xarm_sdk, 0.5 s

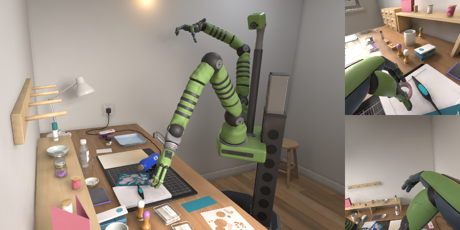R 455 -64 736, -12 75 -65, 83 43 35, 118, tips 15 -28 141, 23 110 144, 6 110 144. L 359 747 70, 37 15 -91, 43 -90 3, 44, tips 15 -19 147, 23 -78 144, 6 -79 144. Camera -25 1706 641, 29 -92 -25, -95 -31 3
right.set_servo_cartesian([455.2, -64.2, 736.2, 151.7, -42.6, 137.3])
right.set_gripper_position(850)
right.move_thumb(15.1, -27.7, 140.8)
right.move_index(23.2, 110.2, 143.8)
right.move_middle(6.2, 110.4, 143.8)
left.set_servo_cartesian([358.6, 746.5, 69.9, 178.3, -23.8, 26.1])
left.set_gripper_position(320)
left.move_thumb(14.7, -19.1, 146.8)
left.move_index(22.9, -77.8, 143.6)
left.move_middle(5.8, -79.3, 143.6)

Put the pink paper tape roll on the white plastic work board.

right.set_servo_cartesian([455.7, -63.9, 736.1, 151.6, -42.5, 137.4])
left.set_servo_cartesian([363.9, 744.4, 33.7, 181.1, -24.0, 25.0])
left.set_gripper_position(212)
left.move_thumb(15.8, -29.8, 147.0)
left.move_index(22.0, -69.9, 142.0)
left.move_middle(5.9, -75.5, 143.0)
